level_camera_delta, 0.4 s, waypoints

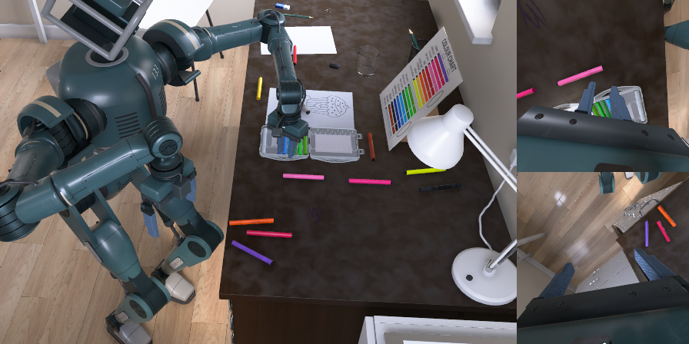R -174 873 774, -1 100 0, 55 1 83, 110. L 88 1095 1217, -1 100 0, -80 0 60, 27. Base. Camera 1937, 0 70 72, 100 -1 0

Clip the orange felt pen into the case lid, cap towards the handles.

R500500500 L443504381500556501500
